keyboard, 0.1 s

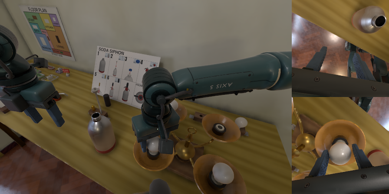R 24 355 213, 0 100 1, -93 0 -37, 54. L -274 281 242, 0 100 0, 98 0 -18, 62. Base. Camera 528, 0 63 77, 100 0 0

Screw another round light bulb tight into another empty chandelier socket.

R> q13
